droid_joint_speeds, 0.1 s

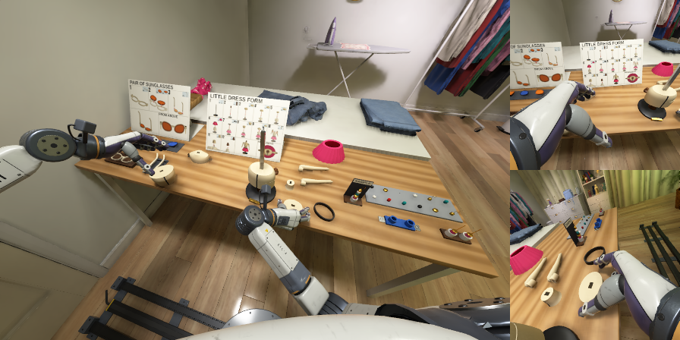R joints 6 -1 -34 101 -65 -114 150, 467 -208 39, 70 -43 -57, -53 -85 0, 94, tips 15 -8 124, 23 101 126, 6 101 125, -10 40 66, -21 39 60. L joints 79 71 -78 104 103 -40 25, 574 238 252, -3 -59 -81, -98 18 -10, 96, tips 15 9 124, 21 -102 125, 4 -102 126, -13 -103 122, -27 -98 105. Torso joints 640. Base. Head -8 46. Camera 131 -12 613, 69 -10 -72, -14 -99 0

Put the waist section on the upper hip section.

[0.00, 0.00, 0.07, -0.15, 0.06, 0.12, 0.11, 0.02, 0.000, 0.000, 0.000, 0.000, 0.000, 0.000, 0.000, 0.000, 0.000, 0.000, 0.000, 0.000, 0.000, 0.000, 0.000, 0.01, -0.02, 0.00, 0.00, -0.02, 0.00, 0.02, 0.01, 0.000, 0.000, 0.000, 0.000, 0.000, 0.000, 0.000, 0.000, 0.000, 0.000, 0.000, 0.000, 0.000, 0.000, 0.000, 0.000, 0.000, 0.000, 0.00, 0.00, 0.00]
